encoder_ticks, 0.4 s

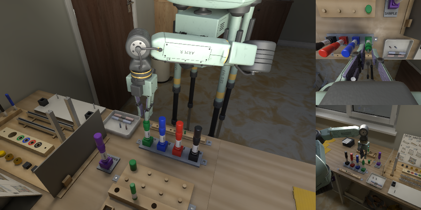R joints -65 109 72 114 66 98 114, 636 25 924, 0 0 -100, 21 -98 0, 18. Torso joints 561. Base. Camera 1020 357 1355, -64 -46 -62, -57 82 -2
1309,3286,2866,3344,2793,3162,3347,18,561,0,0,2048

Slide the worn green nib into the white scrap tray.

1308,3271,2886,3359,2810,3147,3342,18,561,0,0,2048
